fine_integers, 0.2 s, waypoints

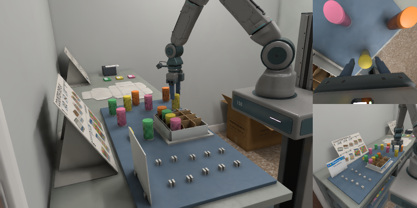R 336 -361 89, 0 0 -100, -72 -69 0, 62. Camera 827 777 467, -31 -90 -32, -94 34 -5
33641,-36104,8913,-28874,12327,-37,6236

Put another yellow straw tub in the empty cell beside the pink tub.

33598,-36139,8538,-28878,12338,-54,6236
